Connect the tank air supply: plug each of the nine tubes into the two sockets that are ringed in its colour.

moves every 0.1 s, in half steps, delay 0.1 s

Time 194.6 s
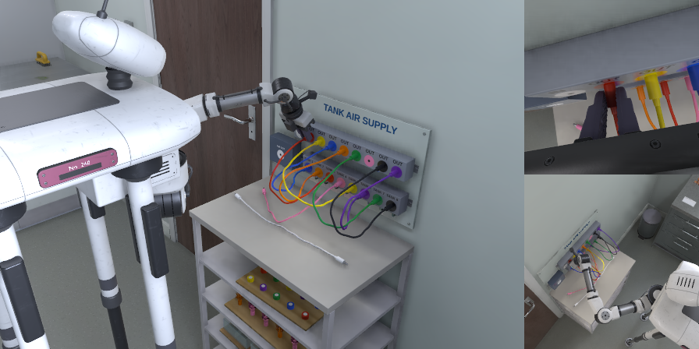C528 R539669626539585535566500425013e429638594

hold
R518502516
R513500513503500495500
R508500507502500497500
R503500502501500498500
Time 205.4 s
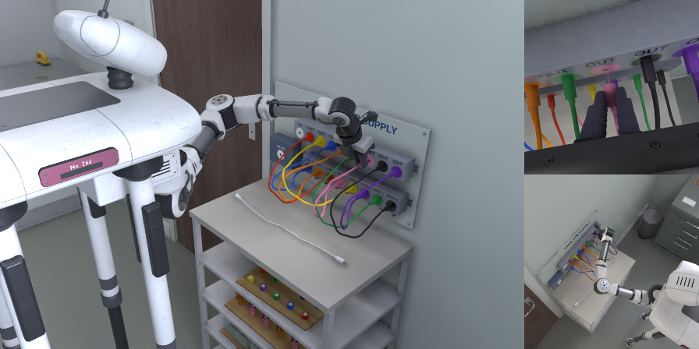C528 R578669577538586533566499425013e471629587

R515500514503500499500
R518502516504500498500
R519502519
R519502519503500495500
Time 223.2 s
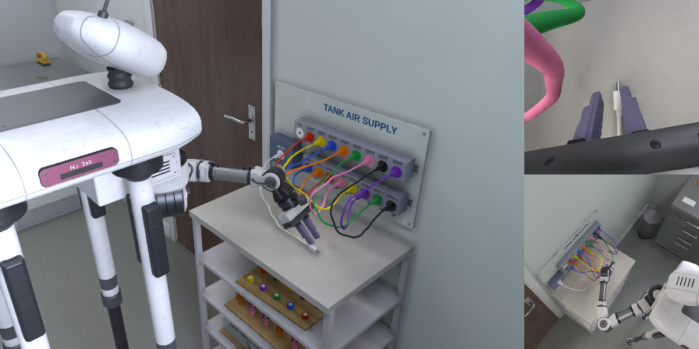C528 R541725552555577467437513423022e420679591

R496528502
R497524501
R500520500
R500516500
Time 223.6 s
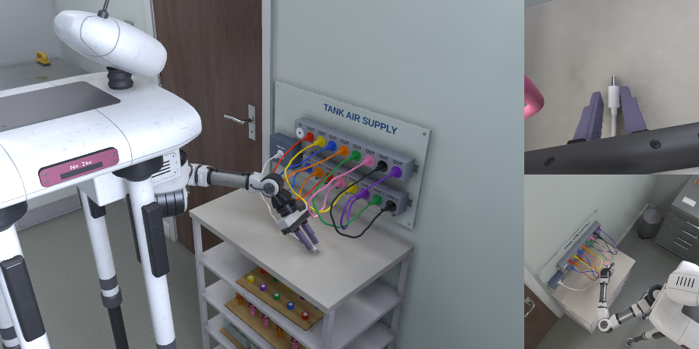C528 R541729553556576467438512423022e419682590

hold
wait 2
R500500500500500500478
hold
hold
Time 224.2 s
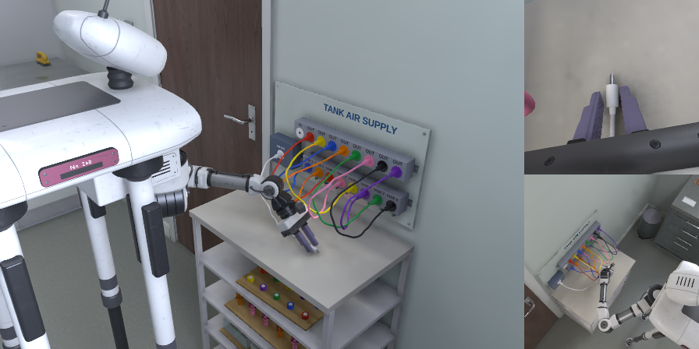C528 R541731553556576468438513423022e419683590

hold
hold
hold
R498490496
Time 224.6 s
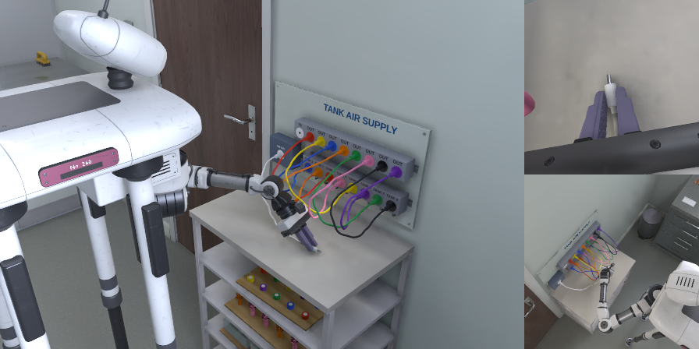C528 R541731553556576468438513423013e419683590

R493474491
R479466480
R461474467e469484498
R445476467e451482492
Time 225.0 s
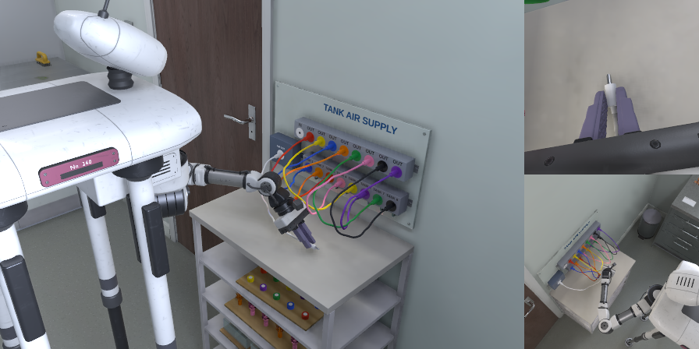C528 R536725549556576468438513423013e415680590

R435466477
R431450503499496502500
R434436528499490502500
R442428549497480501500
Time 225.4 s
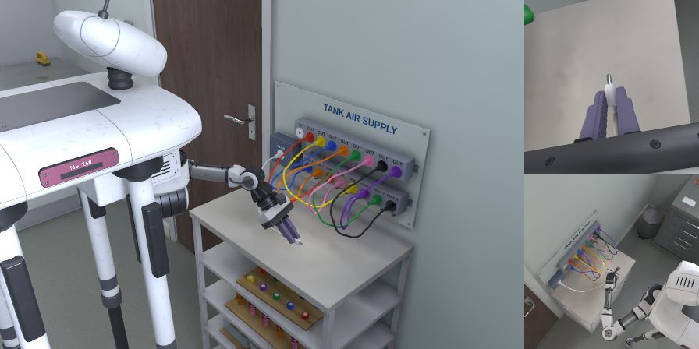C528 R524717548556576469440512421013e405676587

R450426559497470501500e430458469
R456426565496466502500e438452472
R458426566498462503500
R459428564496462502500
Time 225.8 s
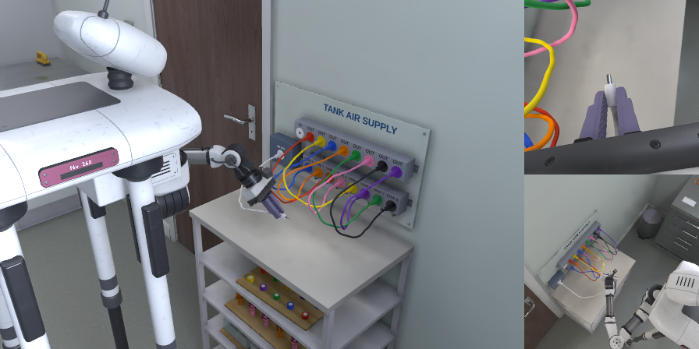C528 R513702560561577480458510410013e389667581

R460428562497462501500
R462428563497462501500e458452470
R462426563497460501500
R462428566497460501500
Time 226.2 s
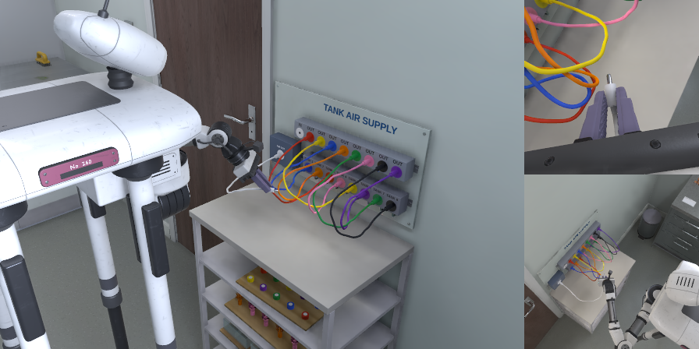C528 R505686574563577497485508401013e379658575

R466430568497462501500
R479436574497462501500e495448490
R495446581496462500500e511442502
R515458588496462500500
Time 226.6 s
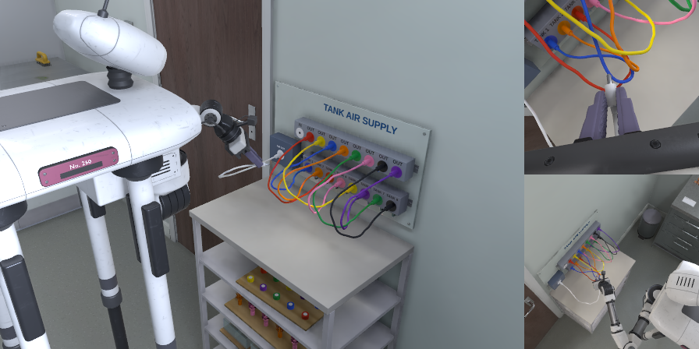C528 R499671591561578514517505402013e376645571

R534472591497460501500
R547486589497460501500
R556494585498462499500e567456540
R558498582498462499500e572458539
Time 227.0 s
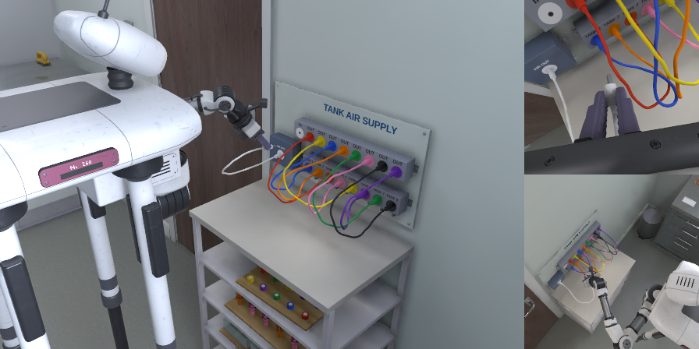C528 R506667608555579527541502409013e384637576

R556502574498466499500e574464535
R552504564498470499500e570474531
R548504557498476499500e563484527
R542504546500482500500e555490521
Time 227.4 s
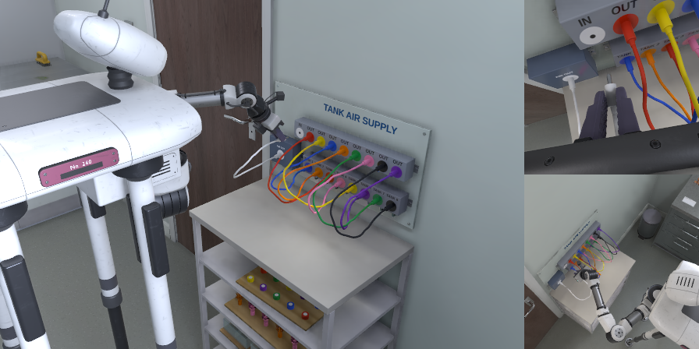C528 R519667624547579538563500422013e403629585

R537506536501490498500e544498517
R528506526
R521504520500498500500
R513504513
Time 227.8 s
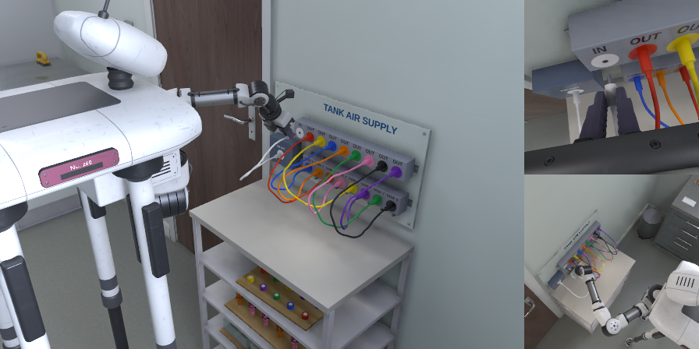C528 R525668630546579541567500426013e410629588

R506502506
hold
hold
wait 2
R504498505500498500500
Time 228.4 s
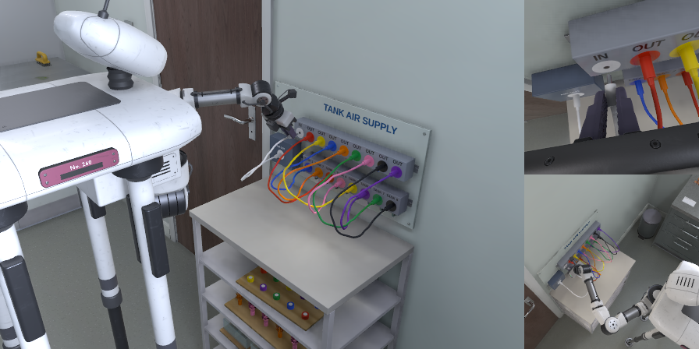C528 R526668631546579541567500426013e411629589

R508498507500496500500
R511498509
R511500509
R512500512
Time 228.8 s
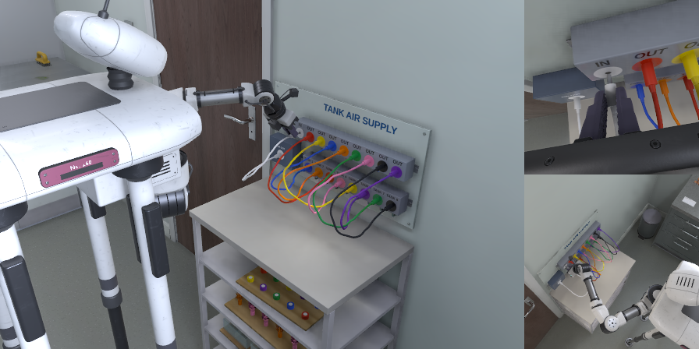C528 R528668633545579542568500427013e413629589

R515500514503500499500
R517500515504500498500
R520500517
R519500519503500495500
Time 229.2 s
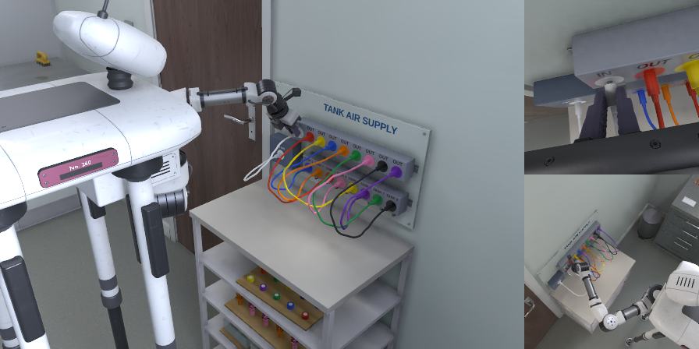C528 R530668635545579542568500427013e416630590

R521500520e508500502
R517500518
R519500519506500494500
hold
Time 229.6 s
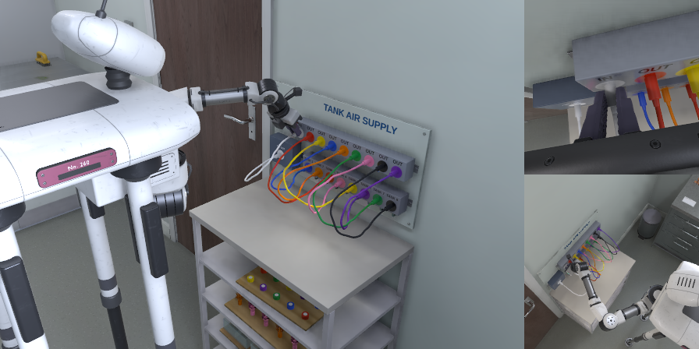C528 R531668635545579542568500427013e417629590

hold
R513500513505500496500
R508500507504500498500
R503500502501500498500
R498498499500500500500
hold
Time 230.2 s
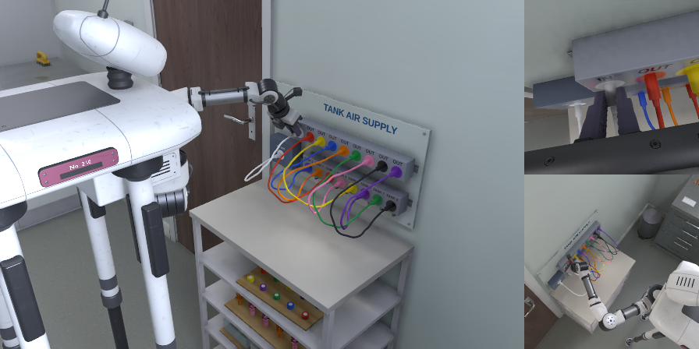C528 R531668635545579542568500427013e417629590

R499498497
hold
hold
R497498498499500502517
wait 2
